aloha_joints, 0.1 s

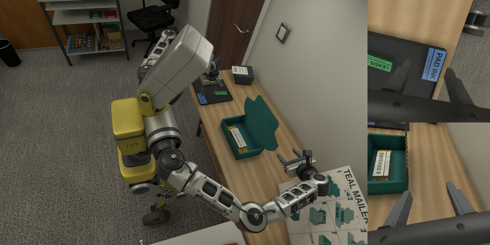R joints 80 50 -77 61 137 -70 -99, 584 -237 152, 21 82 -53, 94 -2 35, 60. L joints 97 62 -97 117 92 -87 -36, 389 254 87, 1 0 -100, -100 1 -1, 57. Torso joints 366. Base. Camera -23 -491 919, 21 55 -81, 96 -27 7
[1.688, 1.090, -1.691, 2.044, 1.610, -1.525, -0.631, 0.52, 1.396, 0.879, -1.347, 1.072, 2.389, -1.221, -1.734, 0.54, 0.366, 0.000, 0.000, 0.000]

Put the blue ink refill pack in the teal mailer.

[1.683, 1.165, -1.695, 2.091, 1.597, -1.532, -0.666, 0.52, 1.398, 0.879, -1.348, 1.072, 2.388, -1.222, -1.731, 0.54, 0.366, 0.000, 0.000, 0.000]
